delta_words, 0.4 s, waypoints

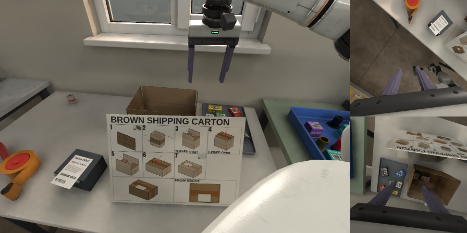R 101 246 488, 1 99 14, -100 0 4, 91. L -416 242 -4, 0 100 0, 78 0 63, 49. Base. Head -38 40. Camera 578, 0 65 76, 100 0 0

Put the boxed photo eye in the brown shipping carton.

R right 60 down 70 away 116 tipaway 9 cw 4 tipright 1 close 1 L right 0 B500500500
